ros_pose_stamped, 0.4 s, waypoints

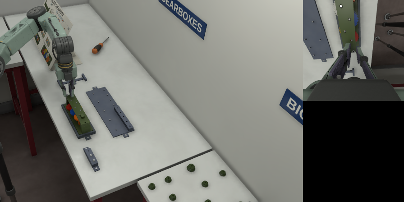R 438 -245 903, 0 0 -100, -88 47 0, 16. Base. Camera -322 -1193 1921, 63 41 -66, 61 -79 9
pose: {position: {x: 0.4380, y: -0.2449, z: 0.9027}, orientation: {x: 0.515, y: -0.857, z: 0.000, w: 0.001}}
gripper: {position: 0.0160}
base: {forward: 0.0000, left: 0.0000, turn_left: 0.000}

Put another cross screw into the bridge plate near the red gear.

pose: {position: {x: 0.3753, y: -0.3743, z: 0.9173}, orientation: {x: 0.641, y: -0.768, z: -0.001, w: 0.001}}
base: {forward: -0.0001, left: 0.0000, turn_left: 0.000}
